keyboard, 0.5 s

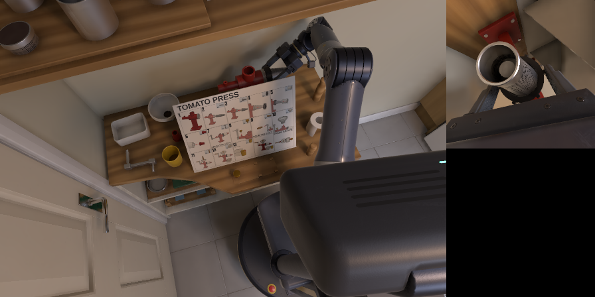R 123 810 664, -73 60 -32, 25 -20 -95, 83. Base. Camera 974, -6 91 40, 100 7 0

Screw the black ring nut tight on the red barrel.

> d1 w1 k15 l4 x9
